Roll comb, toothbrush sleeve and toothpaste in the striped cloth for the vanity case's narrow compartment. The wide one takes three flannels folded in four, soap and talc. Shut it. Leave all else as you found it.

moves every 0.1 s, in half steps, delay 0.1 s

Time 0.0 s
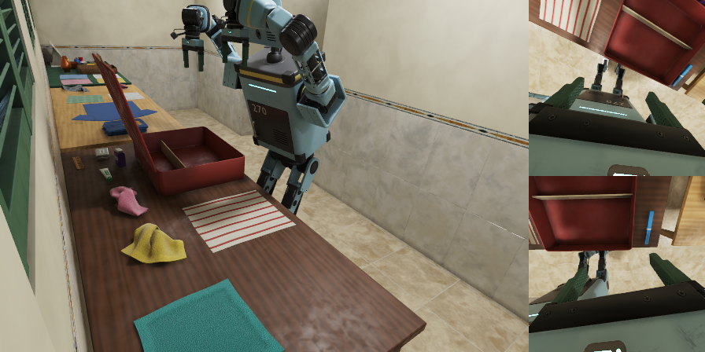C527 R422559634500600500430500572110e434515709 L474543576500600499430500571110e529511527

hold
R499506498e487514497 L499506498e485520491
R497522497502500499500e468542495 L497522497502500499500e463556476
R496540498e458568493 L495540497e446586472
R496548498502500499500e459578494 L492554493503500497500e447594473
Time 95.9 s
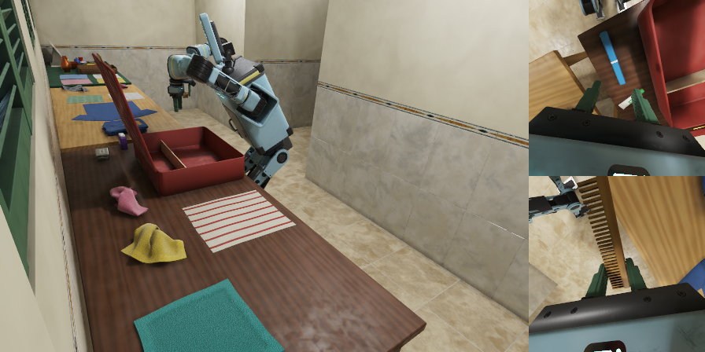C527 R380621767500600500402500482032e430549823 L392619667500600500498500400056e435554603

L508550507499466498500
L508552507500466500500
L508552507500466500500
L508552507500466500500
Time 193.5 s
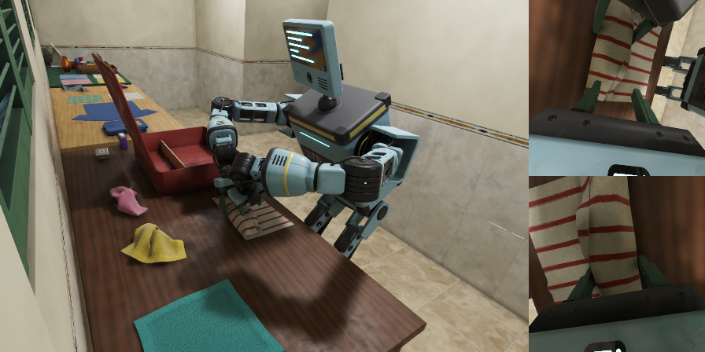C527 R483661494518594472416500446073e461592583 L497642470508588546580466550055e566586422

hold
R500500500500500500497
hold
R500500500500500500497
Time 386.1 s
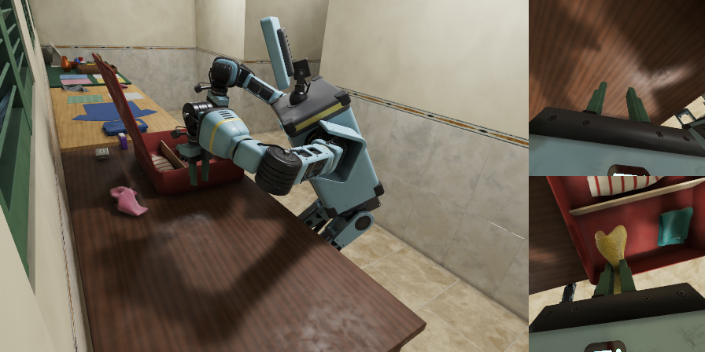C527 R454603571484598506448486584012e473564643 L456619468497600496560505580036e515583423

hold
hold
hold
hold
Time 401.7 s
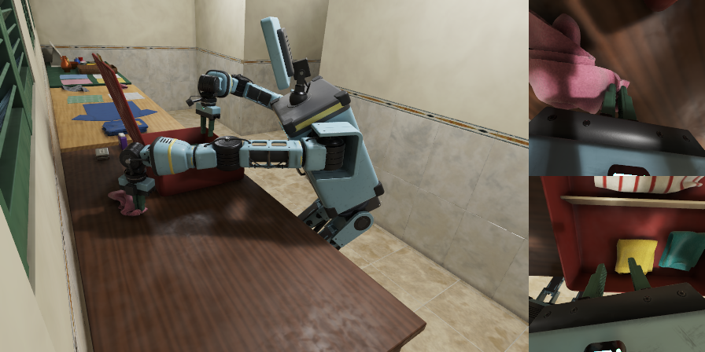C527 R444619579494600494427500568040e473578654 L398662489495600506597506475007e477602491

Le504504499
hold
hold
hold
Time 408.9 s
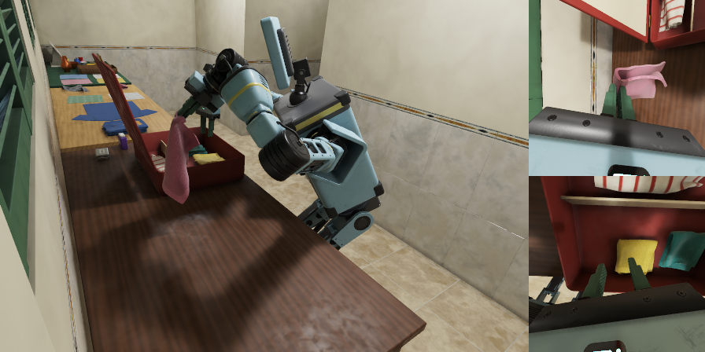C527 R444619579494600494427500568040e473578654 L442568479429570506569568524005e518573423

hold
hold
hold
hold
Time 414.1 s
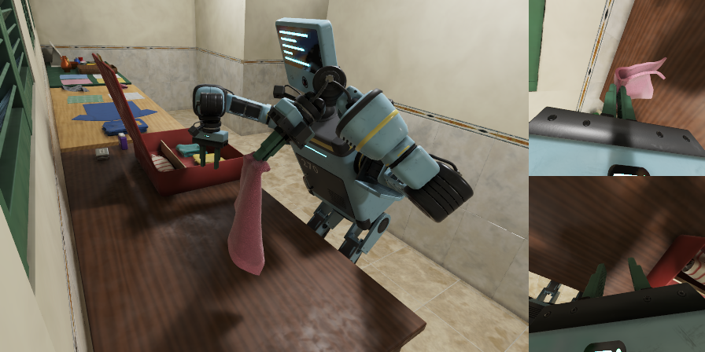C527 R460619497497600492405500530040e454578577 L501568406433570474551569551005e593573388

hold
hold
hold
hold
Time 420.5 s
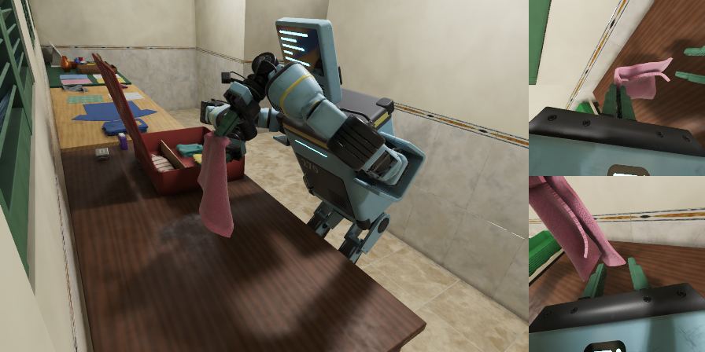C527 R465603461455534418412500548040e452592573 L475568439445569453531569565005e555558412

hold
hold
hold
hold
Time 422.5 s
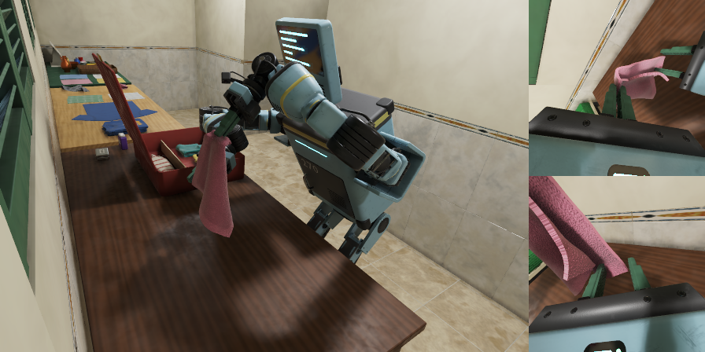C527 R458609449455534418412500548040e452597565 L475568439445569453531569565005e555558412

hold
hold
hold
hold
hold
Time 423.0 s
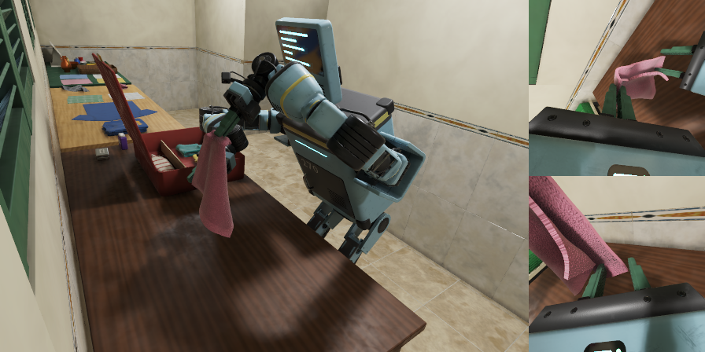C527 R458609449455534418412500548040e452597565 L475568439445569453531569565005e555558412

hold
R498500501500494500492e499492511
R497500503500488500500
R494500502500484500496
R494502502500480500500
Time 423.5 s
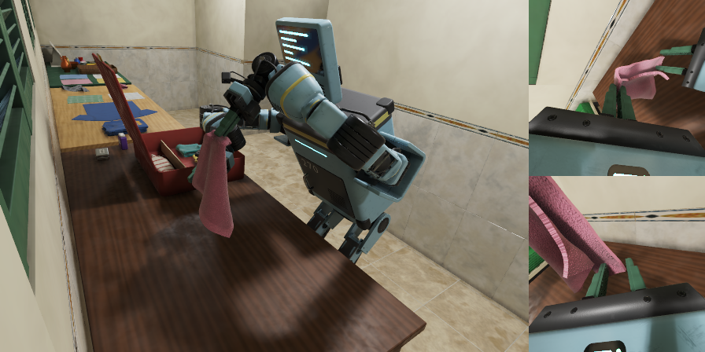C527 R457609449460534415410500543028e452596567 L475568439445569453531569565005e555558412

R494502502500476500500
R494502505500476500500
R495502504500482500500
R497502503500488500500
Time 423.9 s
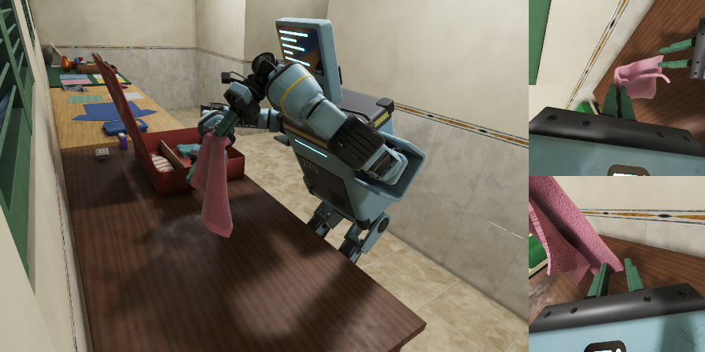C527 R456609450474534410404500528028e452595574 L475568439445569453532569565005e555558412

hold
R500498500500498500500
hold
R500500500
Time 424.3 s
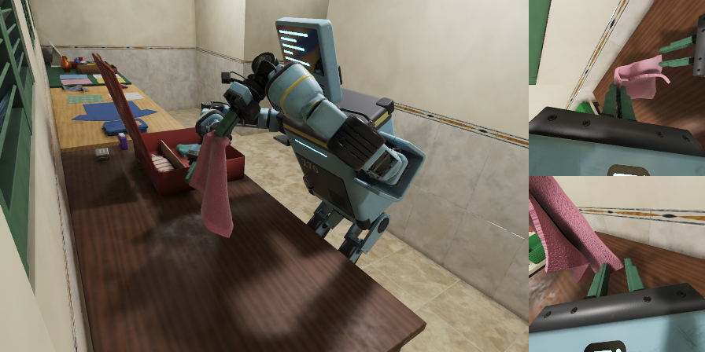C527 R456609450478534409403500524028e452594576 L475568439445569453531569565005e555558412

hold
hold
hold
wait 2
R502498509500496500506
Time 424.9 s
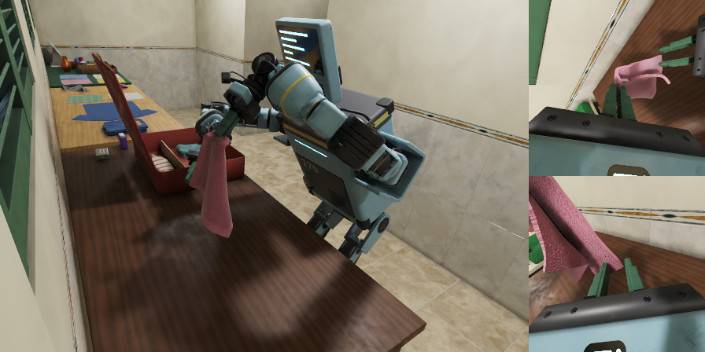C527 R456609450478534409403500524028e452594576 L475568439445569453531569565005e555558412

R505494519500492500500
R505492529500488500500
R505492535500486500500
R505490535500482500500e507466546
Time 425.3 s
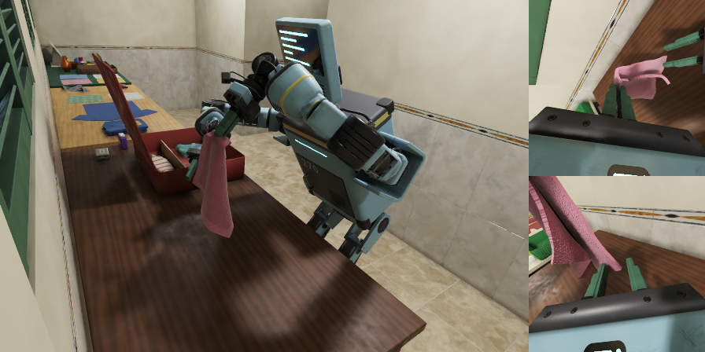C527 R457608454483534408402500518034e452593580 L475568439445569453531569565005e555558412

R505492535502480499500
R504492533500480500500
R503494529500480500500
R502494522502484499500
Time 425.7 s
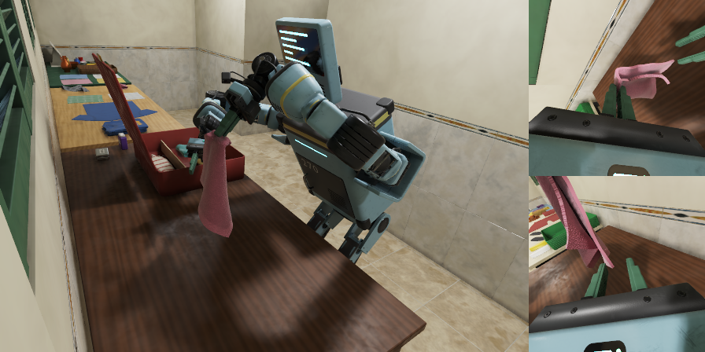C527 R458606462496534406400500505034e454585590 L475568439445569453531569565005e555558412

R501494514500490500500
R501498507500494500500e505486506
hold
hold
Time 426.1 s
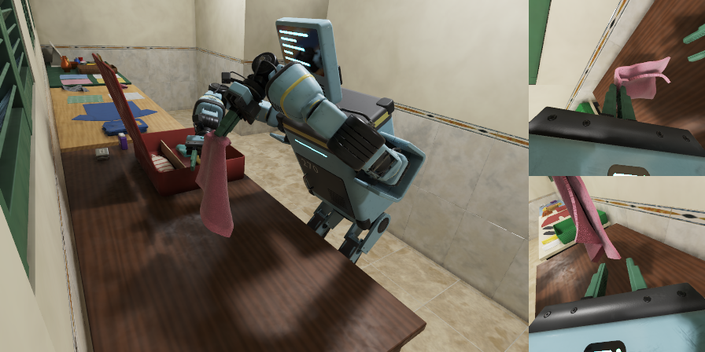C527 R458605465503534406400500496034e456579593 L475568439445569453531569565005e555558412

hold
R501500502
hold
hold
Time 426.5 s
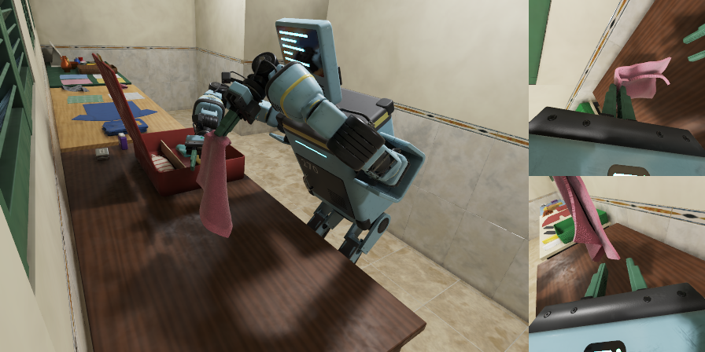C527 R458605465504534406400500496034e456578593 L475568439445569453531569565005e555558412

hold
hold
hold
hold
hold
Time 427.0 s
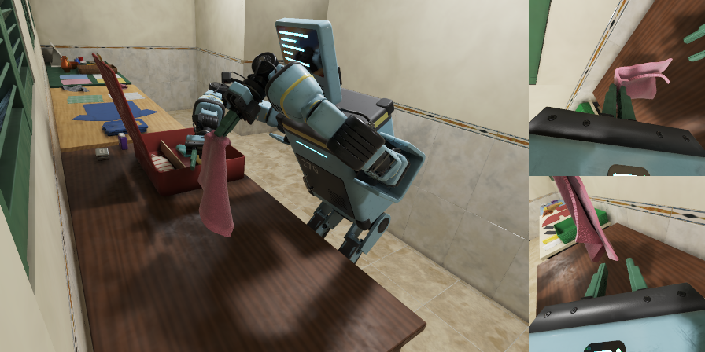C527 R458605465504534406400500496034e456578593 L475568439445569453532569565005e555558412

R504500489
R510500477
R512502467
R513502461
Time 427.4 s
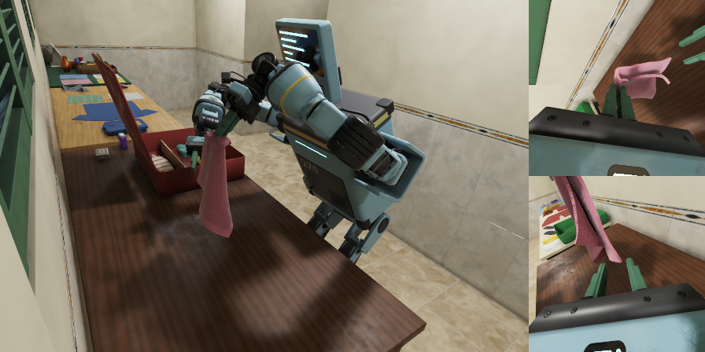C527 R459605462504534406400500496034e456578591 L475568439445569453531569565005e555558412

R511504460
R511506460
R508508462
R505508465
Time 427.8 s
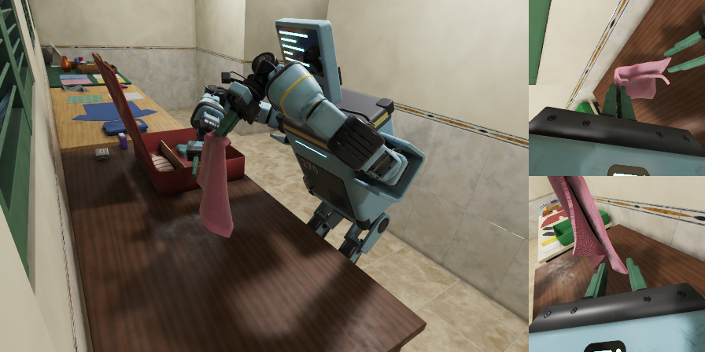C527 R461606453504534406400500496034e454579582 L475568439445569453531569565005e555558412

R501508473
R501508482
R500506490
Re500498497
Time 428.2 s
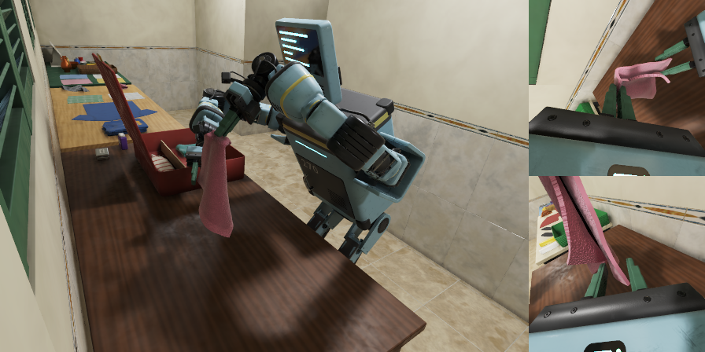C527 R462608448504534406400500496034e453582576 L475568439445569453531569565005e555558412

hold
hold
hold
R500500500
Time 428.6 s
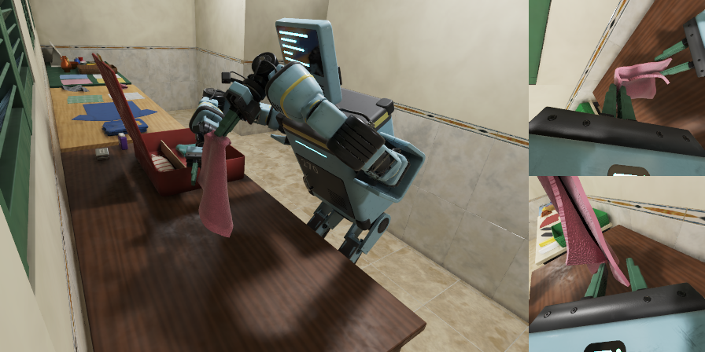C527 R462608448504534406400500496034e453581575 L475568439445569453531569565005e555558412

hold
hold
hold
R500500500500500500492
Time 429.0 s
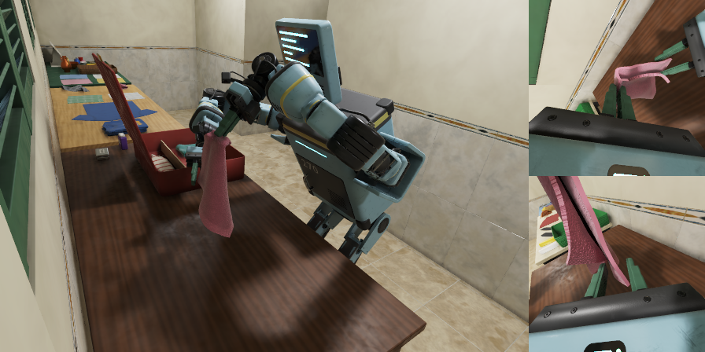C527 R462608448504534406400500496034e453581575 L475568439445569453531569565005e555558412

hold
R500500500500500500492
hold
R500500500500500500492
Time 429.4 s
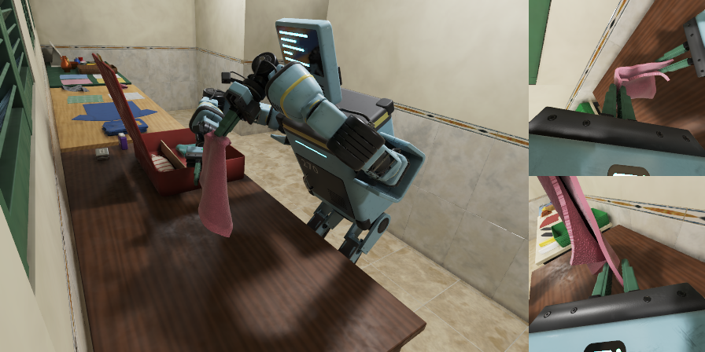C527 R462608448504534406400500496018e453581575 L475568439445569453531569565005e555558412

hold
R500500500500500500496
hold
R500500500500500500497
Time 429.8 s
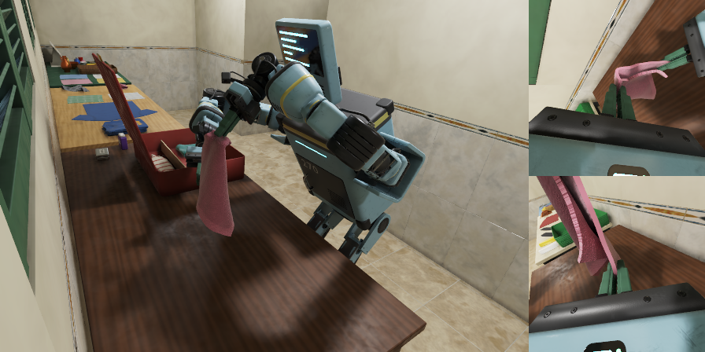C527 R462608448504534406400500496004e453581575 L475568439445569453531569565005e555558412

hold
hold
hold
hold
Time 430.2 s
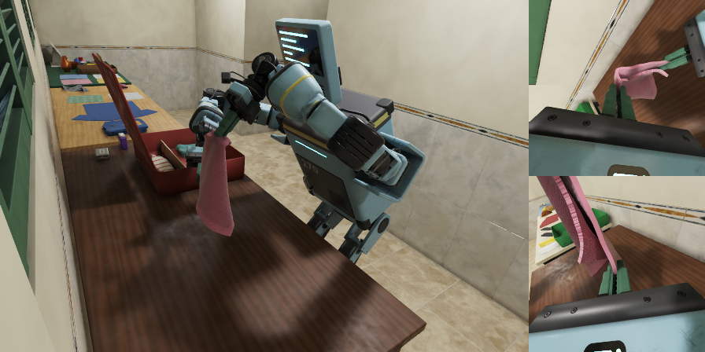C527 R462608448504534406400500496003e453581575 L475568439445569453531569565005e555558412

hold
hold
hold
hold
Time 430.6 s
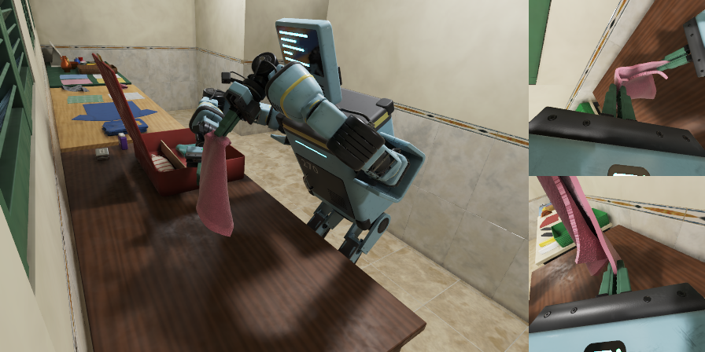C527 R462608448504534406400500496003e453581575 L475568439445569453531569565005e555558412

hold
R498502507504498502500 L502504496504506502500e513502487
R494500515509496505500 L503510495508514501500
R489496522515496509500 L505516491513520500500
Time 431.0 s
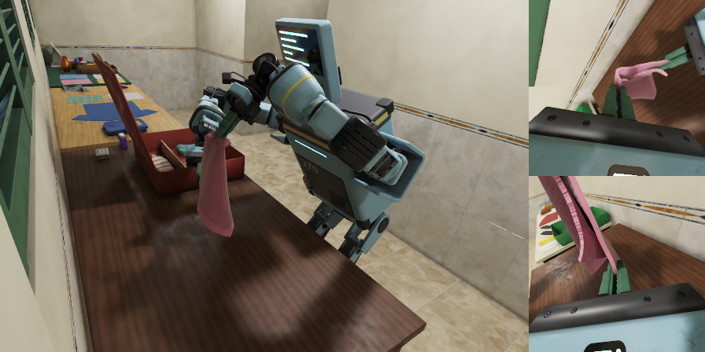C527 R461608449504536407400499495003e453580576 L475569438443570456533568565005e556558411

R487498526520494509500e507474512 L506520488514524501500
R486496530523492512500 L504522486517526502500
R486496530524492514500 L504524489518524501500
R487492529523492515500 L504526489519522498500
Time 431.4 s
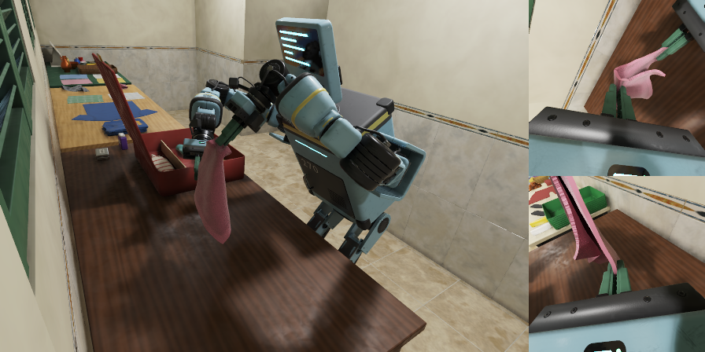C527 R458607455505550414401493490003e455573578 L476573435437573475545561565005e561565403

R489490527524492517500 L504526489516520497500
R488486523525492518500 L502526490516516497500
R489484522525492518500 L501526492516514497500
R489484522524492520500 L499526493513514497500
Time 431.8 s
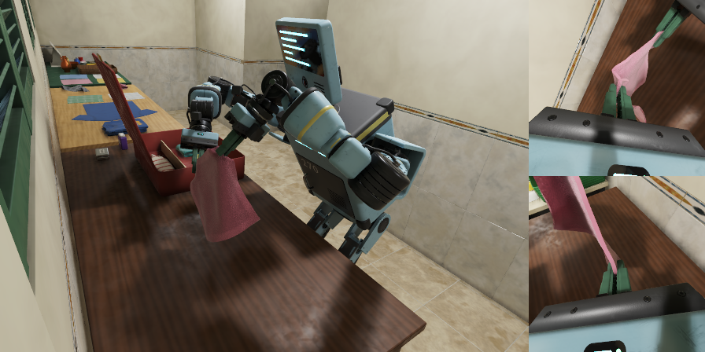C527 R456605460503566425403484482003e456570579 L477579433436576493555552565004e566573397

R490486519522492518500e513466487 L499524493513514497500
R490488516524492517500 L499526493516514497500
R494488512524492517500 L501528492516514497500
R495490509525492515500 L502530493516514497500
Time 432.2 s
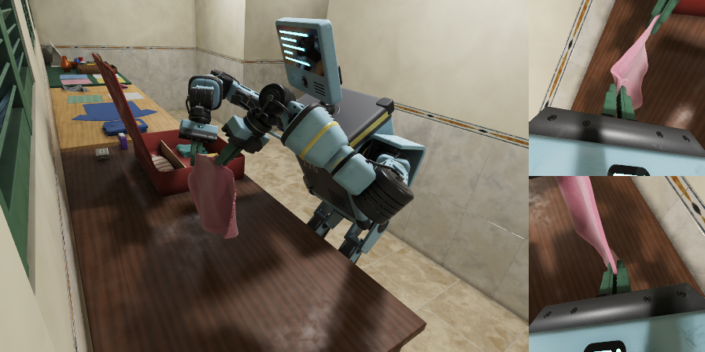C527 R454602465497578438407475473003e459563576 L477585432437577507562544564004e569580394

R495490509525490515500 L501530494517514496500
R496492508525490515500 L501530494517514496500
R496492508524490514500 L501530494517516496500
R496494508524490511500 L501528494517514496500e512526493
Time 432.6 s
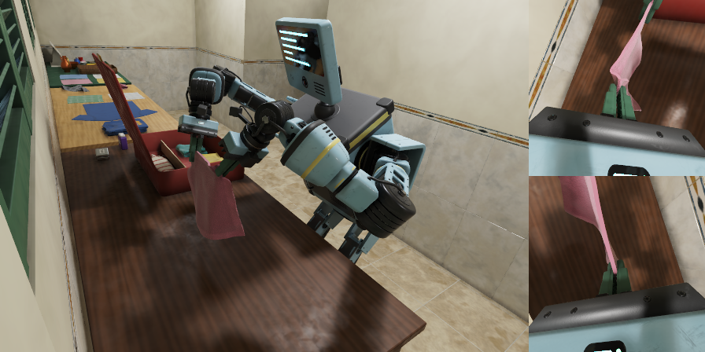C527 R453600466492588453412472462003e461558569 L477591430441577524570535562004e571587391

R498496507522492511500e506498469 L501524494516510497500
R498496504518494509500 L500520497512508496500
R498496504512494506500 L499514498507508497500
R498498504508496504500 L500508497504504499500
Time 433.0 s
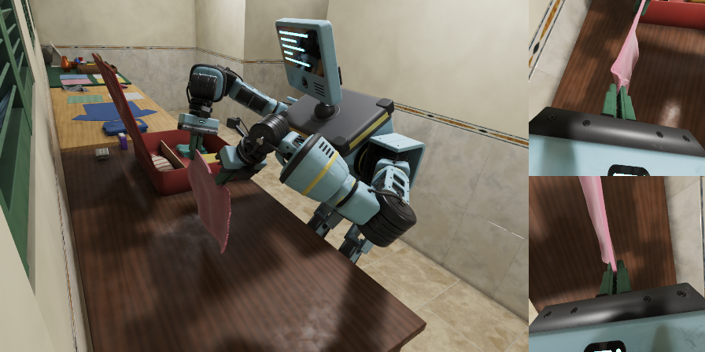C527 R453599468488593466416473453003e463557563 L477596429445575536576526559004e572592390

hold
hold
hold
hold
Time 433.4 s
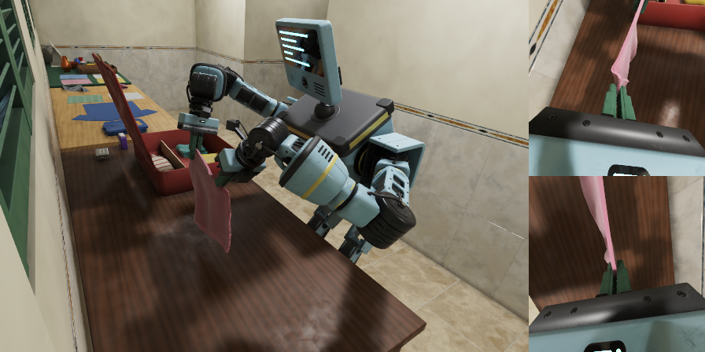C527 R453598468488594468417473451003e463556561 L477597429446575538577526559004e572593390

L502500499
hold
hold
hold
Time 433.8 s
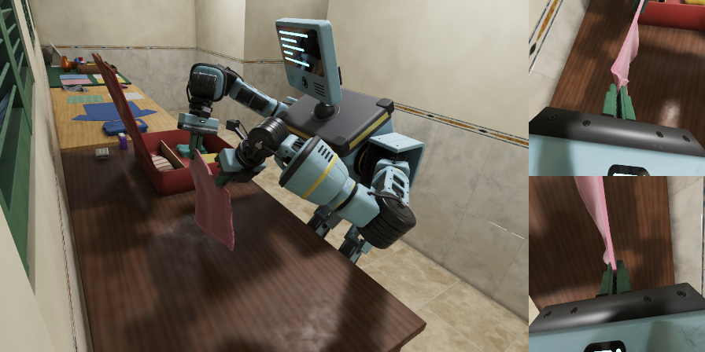C527 R453599468488594468417473451003e463556561 L477597429446575538577526559004e572593390

hold
hold
hold
hold
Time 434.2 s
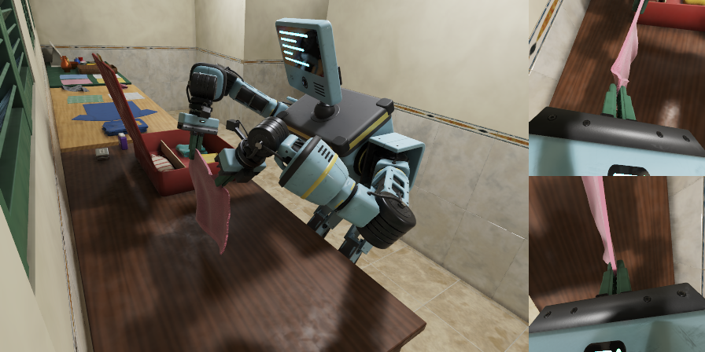C527 R453599468488594468417473451003e463556561 L477597429446575538577526559004e572593390

hold
hold
hold
hold
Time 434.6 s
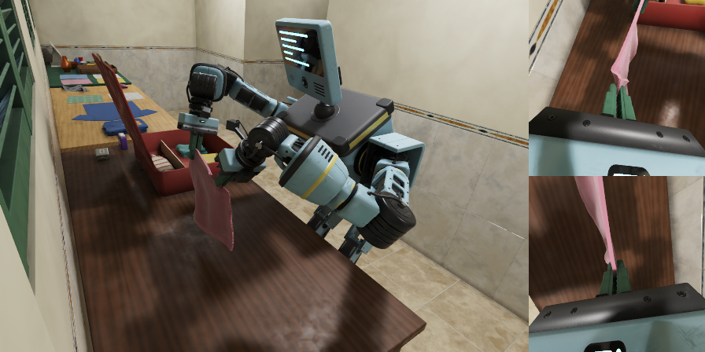C527 R453599468488594468417473451003e463556561 L477597429446575538577526559004e572593390

hold
hold
hold
hold
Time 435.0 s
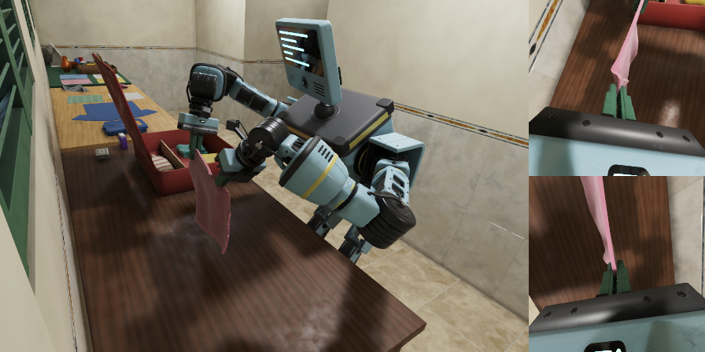C527 R453599468488594468417473451003e463556561 L477597429446575538577526559004e572593390

R500510503502500499500 L502512499500502490500
R501522504504500499500 L503524500501504482500
R505532506509500498500 L508536504502504480500
R514538511509500498500 L516540507503504482500
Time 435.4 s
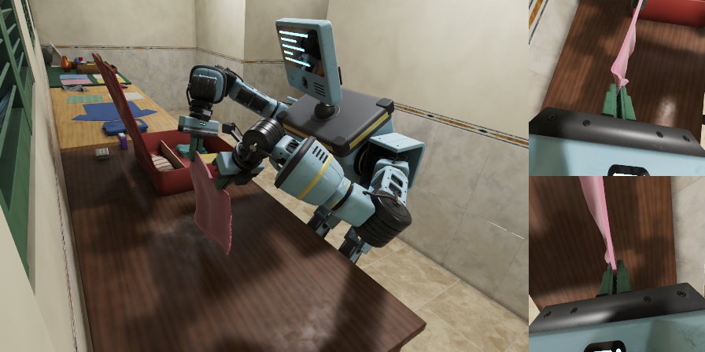C527 R453601468488595471417474450003e463557561 L477600430452578540580519557004e570593391

R526532520506500498500 L530536514503502487500
R537524527502500496500 L540526524
R542520530502500496500e497496525 L545522528500500497500
R541522531502500496500e499494524 L544522526500502497500
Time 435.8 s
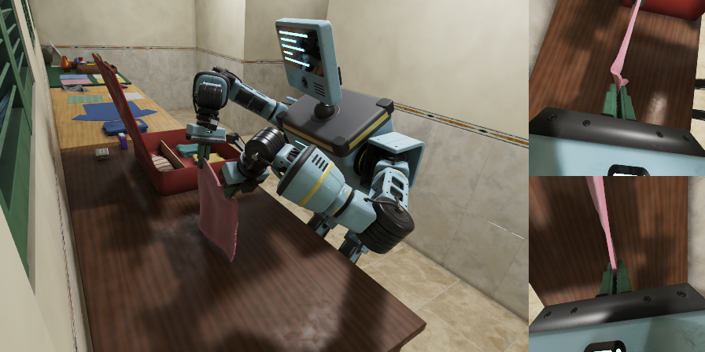C527 R459608472491596474416478450003e462558563 L484607434458581542581513557004e572597390

R538528528502500496500 L542528523501500494500
R536534525503500495500 L539532523
R534536526 L538536521502498496500e534510491
R534538526505498496500 L536538519503498495500
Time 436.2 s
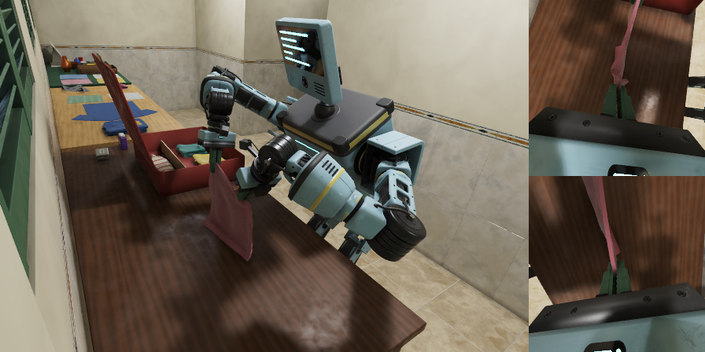C527 R468614478493597475416481449003e461558567 L492613439460581543582511557004e578600388

R535538524503498495500 L536538519502498493500
R533538525503500495500 L536540519502496493500
R533538525505500493500e496506508 L536538519504496492500
R536538525505500493500e498504504 L538538521505494491500
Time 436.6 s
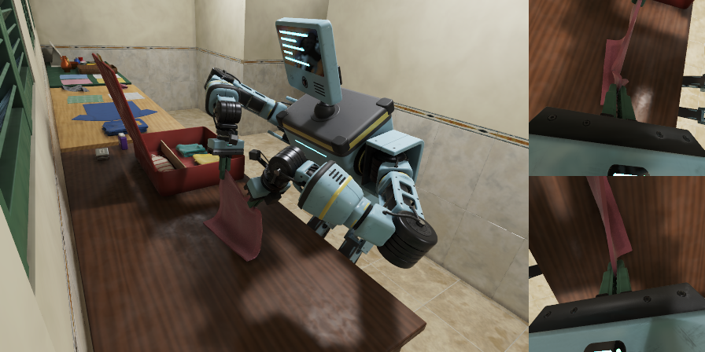C527 R475622482496597477416485448003e460561569 L499622444462581544581506558004e585603386

R534538526505500493500 L538538521505492491500
R532538523505500491500 L535540521507492489500
R526538520510498487500 L528538516509486482500
R520536515512498483500 L523536510512482477500
